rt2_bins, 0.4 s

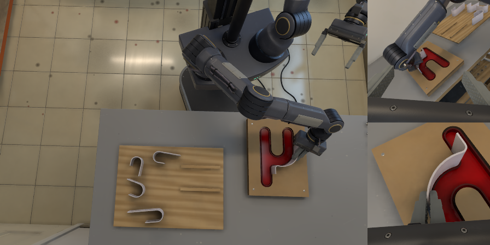R 578 53 69, 41 -40 -82, -69 -72 0, 4. L 283 199 316, 62 -67 -41, -78 -47 -42, 110. Base. Camera 503 -416 1181, -18 6 -98, 31 95 0

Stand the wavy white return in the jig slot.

0 127 127 126 128 128 128 254 128 128 128 128 128 128 0 128 128 128
